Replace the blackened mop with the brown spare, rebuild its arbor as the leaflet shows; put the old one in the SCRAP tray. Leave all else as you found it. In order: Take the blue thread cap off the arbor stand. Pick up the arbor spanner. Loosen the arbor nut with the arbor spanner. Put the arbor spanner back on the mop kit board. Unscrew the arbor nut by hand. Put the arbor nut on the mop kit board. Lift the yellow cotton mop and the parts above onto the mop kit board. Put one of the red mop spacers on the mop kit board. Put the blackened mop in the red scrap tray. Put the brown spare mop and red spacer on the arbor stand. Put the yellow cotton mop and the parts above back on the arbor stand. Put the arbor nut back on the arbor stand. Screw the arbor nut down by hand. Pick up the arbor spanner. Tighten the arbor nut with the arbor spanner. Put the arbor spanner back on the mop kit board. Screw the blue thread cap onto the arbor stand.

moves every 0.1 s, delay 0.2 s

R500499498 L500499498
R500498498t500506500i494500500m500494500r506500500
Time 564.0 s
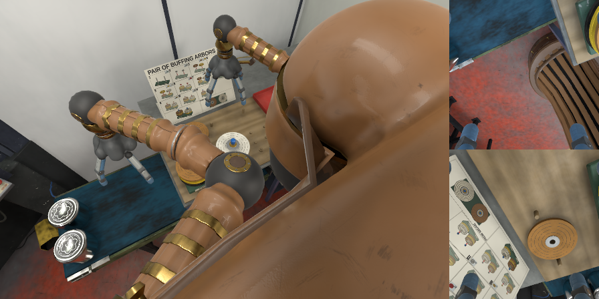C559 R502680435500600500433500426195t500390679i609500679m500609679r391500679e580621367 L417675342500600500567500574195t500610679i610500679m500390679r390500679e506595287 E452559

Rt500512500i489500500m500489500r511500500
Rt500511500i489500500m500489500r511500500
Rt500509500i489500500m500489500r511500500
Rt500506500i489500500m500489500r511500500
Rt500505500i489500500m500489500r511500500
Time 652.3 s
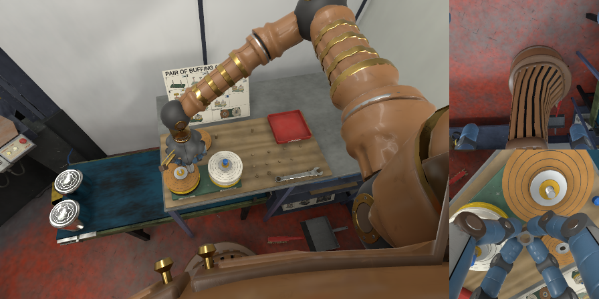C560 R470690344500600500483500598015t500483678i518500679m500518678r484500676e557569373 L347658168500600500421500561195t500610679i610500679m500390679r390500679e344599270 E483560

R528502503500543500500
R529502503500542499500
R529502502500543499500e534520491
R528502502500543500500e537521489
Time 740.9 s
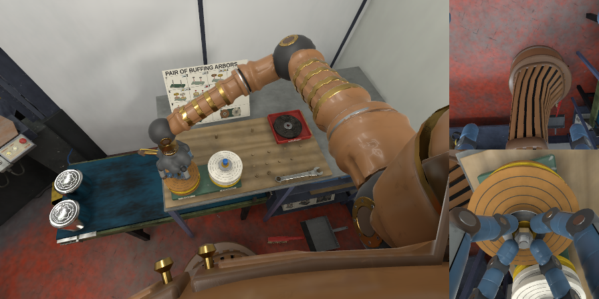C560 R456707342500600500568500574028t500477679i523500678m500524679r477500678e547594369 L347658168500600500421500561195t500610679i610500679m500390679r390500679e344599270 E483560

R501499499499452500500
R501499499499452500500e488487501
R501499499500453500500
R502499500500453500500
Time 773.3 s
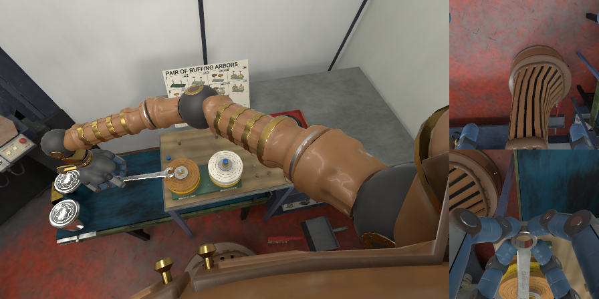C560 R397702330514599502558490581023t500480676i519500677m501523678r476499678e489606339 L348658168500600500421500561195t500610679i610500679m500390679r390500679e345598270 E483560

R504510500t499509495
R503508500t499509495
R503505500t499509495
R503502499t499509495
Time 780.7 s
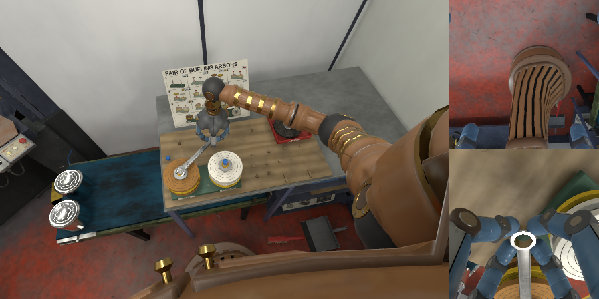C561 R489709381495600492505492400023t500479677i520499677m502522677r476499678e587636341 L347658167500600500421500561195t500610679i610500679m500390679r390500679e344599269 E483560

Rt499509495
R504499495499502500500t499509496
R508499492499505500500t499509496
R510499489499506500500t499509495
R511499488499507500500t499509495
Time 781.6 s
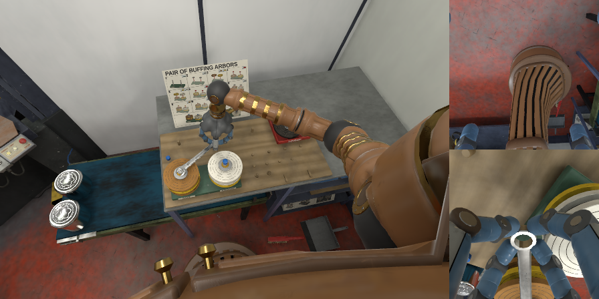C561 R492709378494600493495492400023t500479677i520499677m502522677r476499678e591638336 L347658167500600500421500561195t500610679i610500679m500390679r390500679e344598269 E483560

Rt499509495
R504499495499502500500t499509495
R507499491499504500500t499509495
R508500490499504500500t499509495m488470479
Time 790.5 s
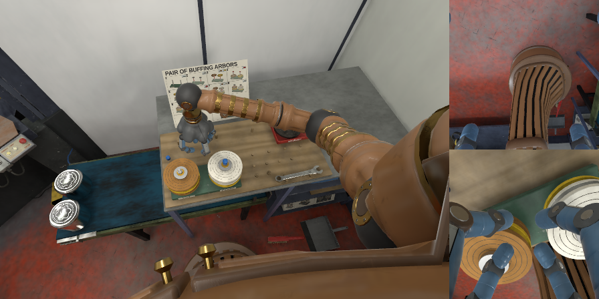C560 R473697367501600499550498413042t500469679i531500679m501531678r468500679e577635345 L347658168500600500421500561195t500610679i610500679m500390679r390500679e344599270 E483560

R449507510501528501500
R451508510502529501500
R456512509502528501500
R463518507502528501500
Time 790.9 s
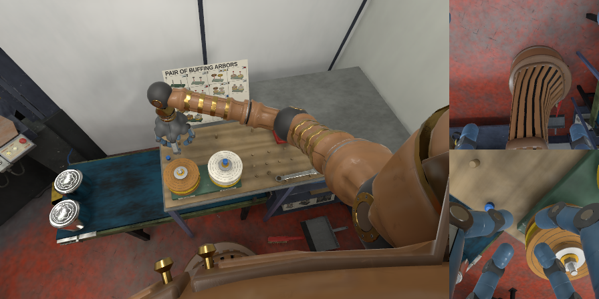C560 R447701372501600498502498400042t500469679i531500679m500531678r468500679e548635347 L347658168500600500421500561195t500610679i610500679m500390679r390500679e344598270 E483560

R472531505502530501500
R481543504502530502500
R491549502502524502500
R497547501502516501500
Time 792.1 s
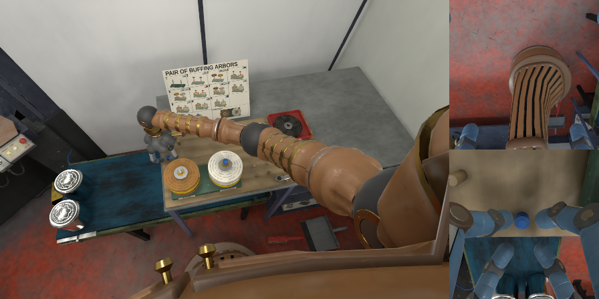C560 R432731375500600499445499417042t500469679i531500679m500531678r468500679e528641337 L348658168500600500421500561195t500610679i610500679m500390679r390500679e344598270 E483560

R501518503501500500500t500503499i497500499m500498499r503500499
R502518502t500508497i490500496m500490496r510500496
R502513500t500501500i500501500m500499500r500501500
R501508499t500504498i495500498m500494498r505500498
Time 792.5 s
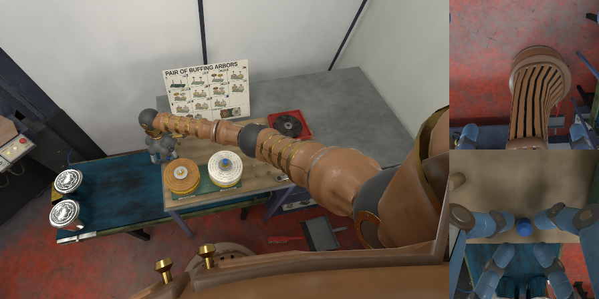C560 R432737376500600500445500417038t500472679i529500678m500529678r470500678e526641337 L347658168500600500421500561195t500610679i610500679m500390679r390500679e344598270 E483560

R502503499t500497501i503500502m500503502r497500502
R502500499t500501500i499500500m500499500r501500500
Rt500504499i494500498m500495498r506500498
Rt500507497i491500496m500491496r509500496
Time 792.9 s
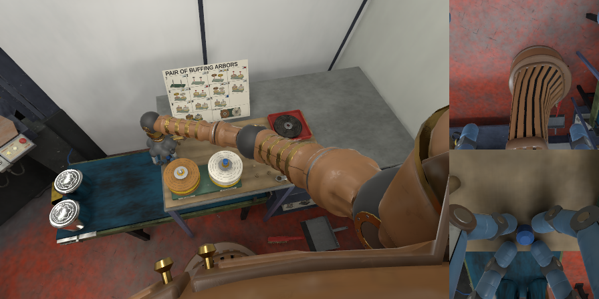C560 R432740376500600500445500417032t500474677i526500677m500525677r473500677e525641336 L348658168500600500421500561195t500610679i610500679m500390679r390500679e344598270 E483560

Rt500497502i503500502m500503502r498500502
Rr494500503
Rt500493503
R501499499
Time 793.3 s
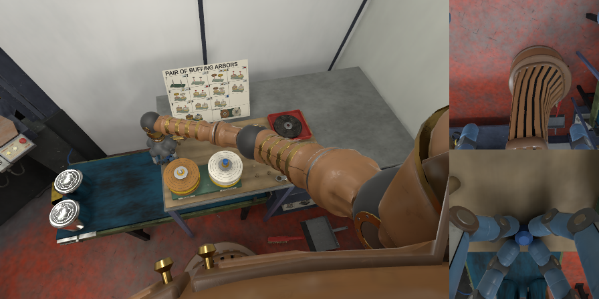C560 R432740376500600500445500417026t500476677i523500676m500522677r477500677e525641336 L347658168500600500421500561195t500610679i610500679m500390679r390500679e344598270 E483560

hold
Rt500498500
Rm499502500
hold
Ri501500500m499502500
Rt500504500i495500500m500496500r504500500
hold
Rt500505500r504500500
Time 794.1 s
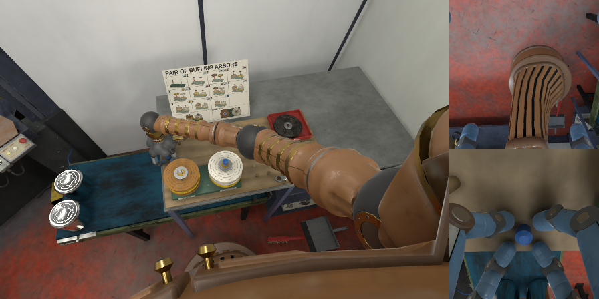C560 R432740376500600500445500417037t500471679i528500679m500528679r472500678e525641336 L347658168500600500421500561195t500610679i610500679m500390679r390500679e344598270 E483560

Rt500504500i494500500m500495500r505500500
Rt500504500i495500500m500495500
Rt500504500i494500500m500495500r505500500
Rt500504500i493500499m500495500r505500500
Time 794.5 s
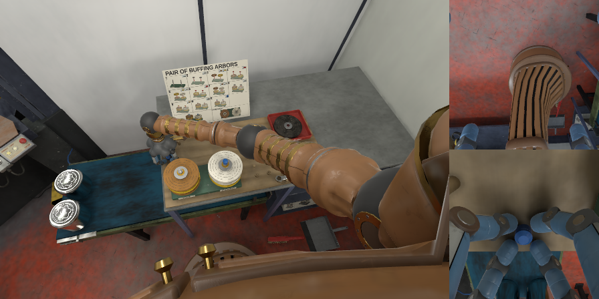C560 R432740376500600500445500417028t500476679i524500679m500524679r476500679e525641336 L347658168500600500421500561195t500610679i610500679m500390679r390500679e344598270 E483560

Rt500504500i493500499m500495500r505500500
Rt500505500i493500499m500495500r505500500
Rt500503498i494500496m500495497r505500497
Rt500507495i487500492m500489493r511500493
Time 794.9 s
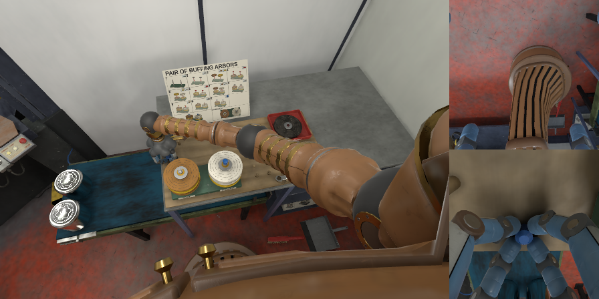C560 R432740376500600500445500417019t500481679i519500680m500519679r481500679e525641336 L347658168500600500421500561195t500610679i610500679m500390679r390500679e344598270 E483560

Rt500511493i481500488m500483489r517500489
R501496499m500483490r517500490
R501489499
R502477499
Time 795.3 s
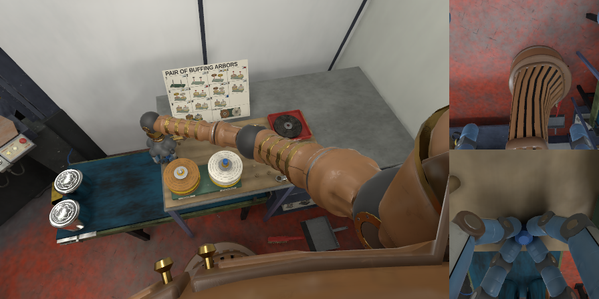C560 R432740376500600500445500417016t500482678i518500679m500517678r482500678e525641336 L347658168500600500421500561195t500610679i610500679m500390679r390500679e344598270 E483560

R502464499
R503454498
R503449497
R505447494e507493508
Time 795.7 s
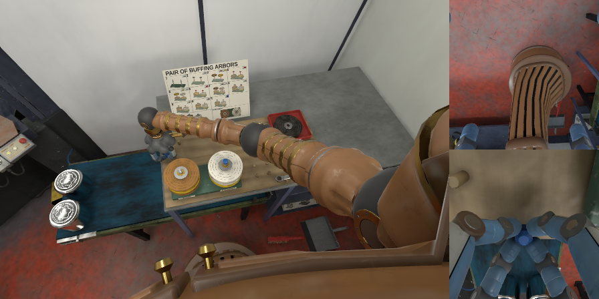C560 R432731375500600501445500417015t500482678i518500679m500517678r483500678e529640338 L348658168500600500421500561195t500610679i610500679m500390679r390500679e344598270 E483560

R508448489
R513453481
R520459473e520495510
R525465466e526490515
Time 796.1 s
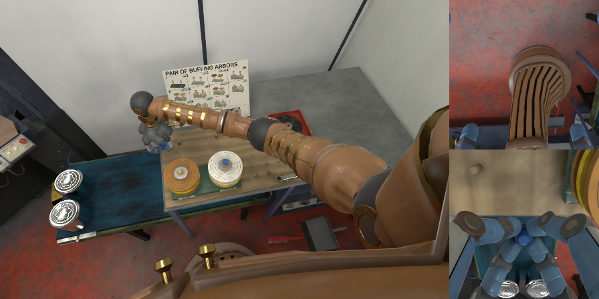C560 R434708373499600501445500417015t500482678i518500679m499517678r483500678e535639341 L347658168500600500421500561195t500610679i610500679m500390679r390500679e344599270 E483560

R529470462e528484519
R529473460e527477522
R529474461e525470525
R526481466e519475519
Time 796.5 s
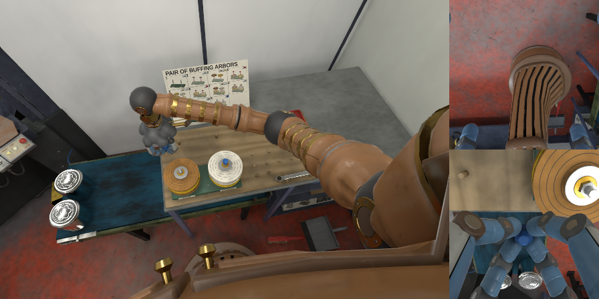C560 R444692359499600502445501417015t500482678i517500679m499517678r483500678e548636346 L347658168500600500421500561195t500610679i610500679m500390679r390500679e344598270 E483560

R520493473e513490507
R513503482t500511494i483499491m501484491
R507510490
R504511496
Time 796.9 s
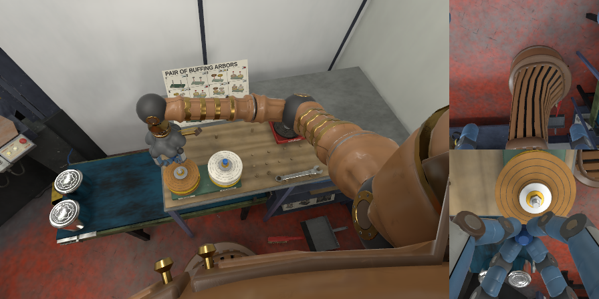C560 R454685345499600502445501417015t500482678i517500679m499517678r483500678e558628353 L347658168500600500421500561195t500610679i610500679m500390679r390500679e344599270 E483560

R503508498
hold
hold
R501499499
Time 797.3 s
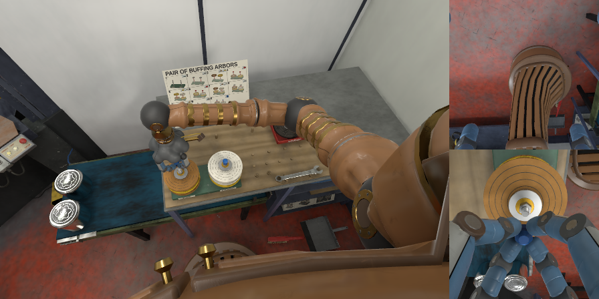C560 R456689343500600500445500417015t500482678i518500679m500517678r483500678e559630351 L347658168500600500421500561195t500610679i610500679m500390679r390500679e344599270 E483560

hold
hold
R501508499
R501517499
R501523498
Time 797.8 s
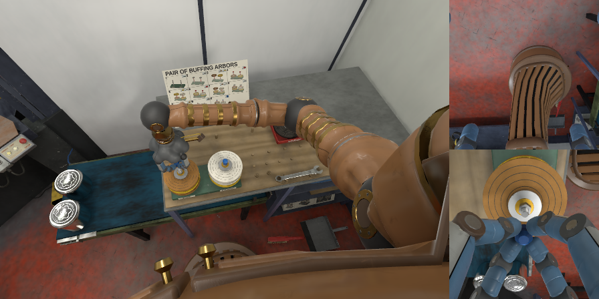C560 R455690343500600500445500417015t500482678i518500679m500517678r483500678e559630352 L347658168500600500421500561195t500610679i610500679m500390679r390500679e344599270 E483560

R502525499
R502520499
R502514499
R501509499
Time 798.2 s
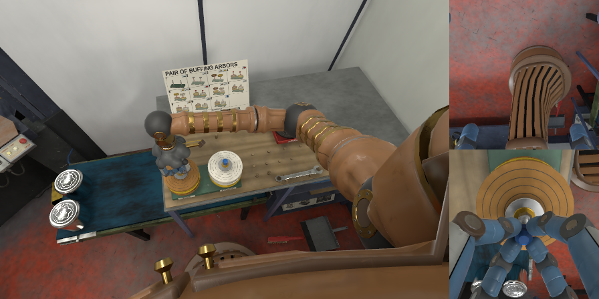C560 R455700342500600500445500417015t500482678i518500679m500517678r483500678e560633349 L347658168500600500421500561195t500610679i610500679m500390679r390500679e344599270 E483560

R501507499
R501505500
hold
hold
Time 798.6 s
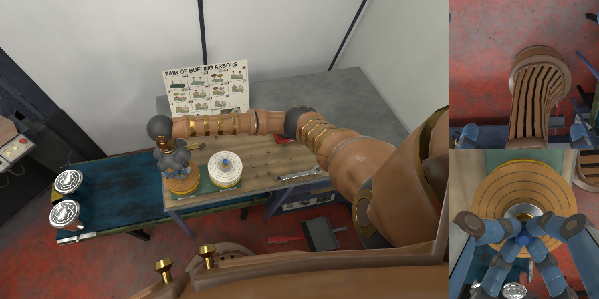C560 R455704342500600500445500417015t500482678i518500679m500517678r483500678e560634348 L347658168500600500421500561195t500610679i610500679m500390679r390500679e344599270 E483560

R501502500
R501500499
R501498499
R500497500
R500496500
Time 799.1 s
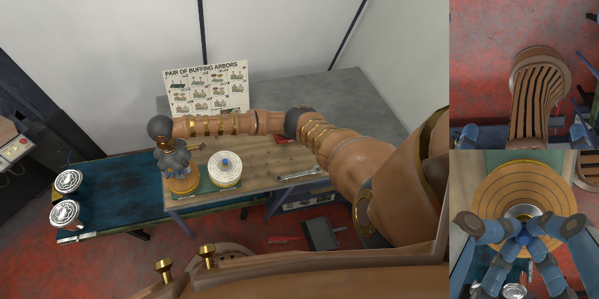C560 R455703342500600500445500417015t500482678i518500679m500517678r483500678e560634348 L347658168500600500421500561195t500610679i610500679m500390679r390500679e344599271 E483560

hold
Ri482500489r515500491
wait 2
R501496499t500506497i490500495m500492496r508500496
Rt500499500i500500501m500499500r501500500
R501495500i501500500m500501500r499500500
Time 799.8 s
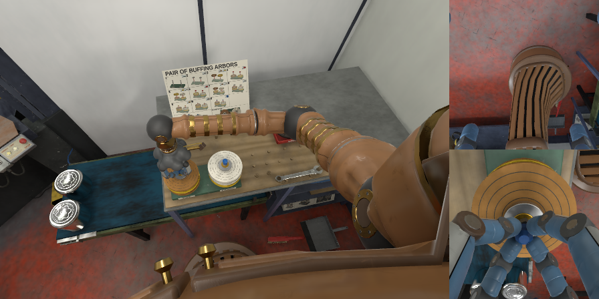C560 R455703342500600500445500417015t500482678i518500679m500517678r483500678e560634348 L347658168500600500421500561195t500610679i610500679m500390679r390500679e344599270 E483560

R501494500t500499500i502500500m500502500r499500500
R501491499t500498499i501500499m500502499r498500499
R502484498t500497499i502500499m500503499r497500499
R504473496t500491500i509500499m500509500r491500500
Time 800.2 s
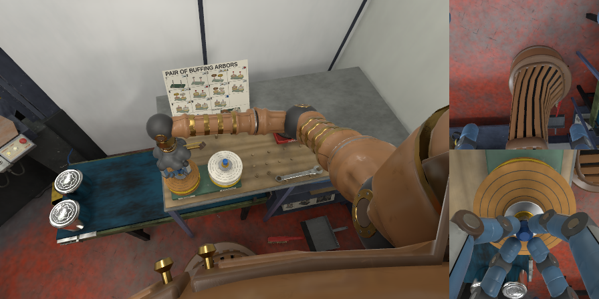C560 R455701342500600500445500417019t500480679i521500680m500519679r482500678e560634348 L347658168500600500421500561195t500610679i610500679m500390679r390500679e344599270 E483560

R507464492t500487501i514500500m500514501r485500501
R512461484t500483501i518500500m500518501r481500501e503483513
R517463477t500482501i519500501m500520501r480500501e505478516
R520467473t500482500i519500500m500520500r480500500e506473518
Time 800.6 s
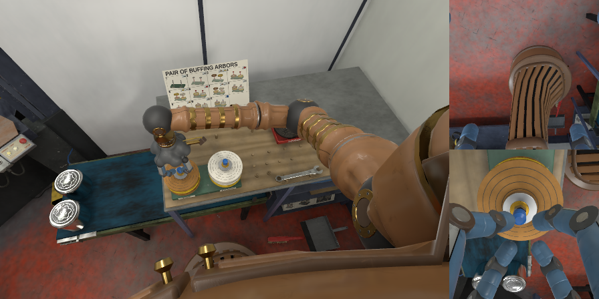C560 R457689340500600500445500417040t500469679i530500679m500528678r472500678e560631351 L347658168500600500421500561195t500610679i610500679m500390679r390500679e344599270 E483560

R520471473t500484500i517500500m500518500r483500500e505473517
R515479480t500490500e502483510
R509488488
R505494493
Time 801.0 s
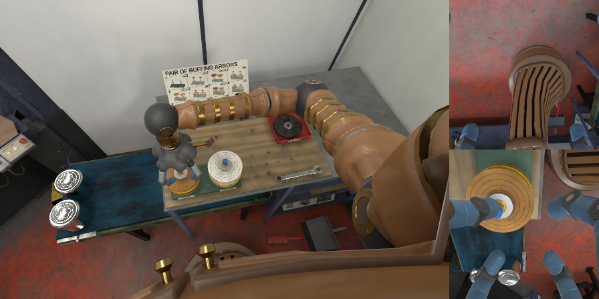C560 R465675329499600501445501417084t500448679i551500679m500551679r449500678e564620358 L347658168500600500421500561195t500610679i610500679m500390679r390500679e344598270 E483560

R503497497
hold
hold
hold
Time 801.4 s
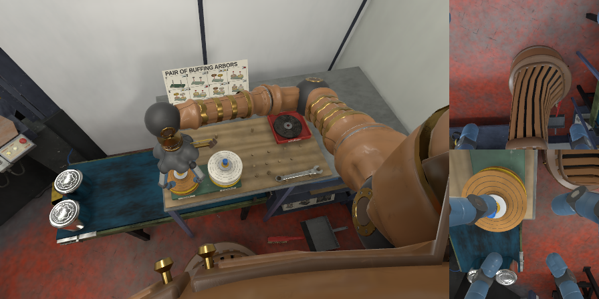C560 R466672327500600500445500417090t500445679i555500679m500555679r446500679e564618359 L347658168500600500421500561195t500610679i610500679m500390679r390500679e344599270 E483560

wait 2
R501500498
hold
R502500499
hold
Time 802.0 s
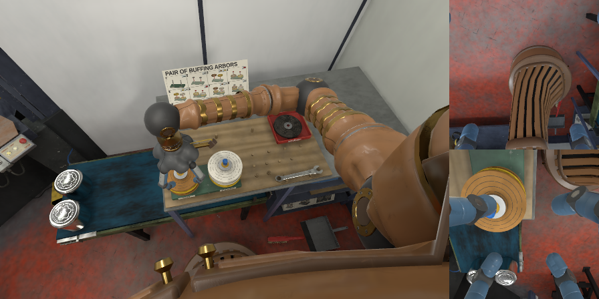C560 R466672327500600500445500417090t500445679i555500679m500555679r446500679e564619359 L347658168500600500421500561195t500610679i610500679m500390679r390500679e344599270 E483560

hold
hold
hold
hold
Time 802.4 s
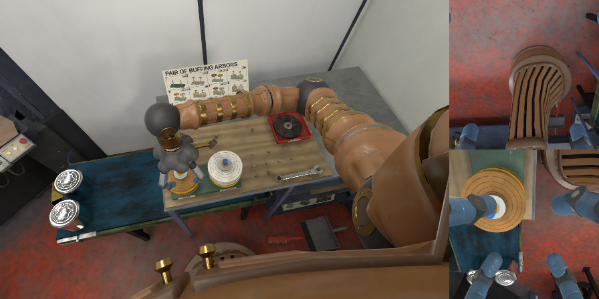C560 R466673327500600500445500417090t500445679i555500679m500555679r446500679e564619359 L347658168500600500421500561195t500610679i610500679m500390679r390500679e344599270 E483560

hold
hold
hold
hold
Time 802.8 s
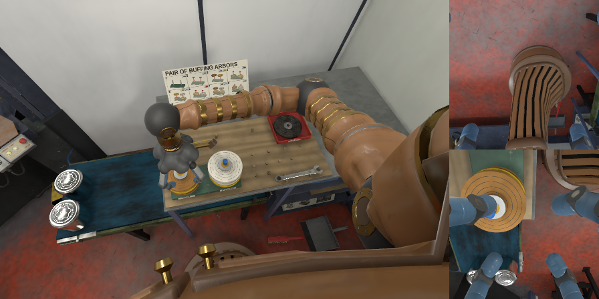C560 R466673327500600500445500417090t500445679i555500679m500555679r446500679e564619359 L347658168500600500421500561195t500610679i610500679m500390679r390500679e344599270 E483560

done
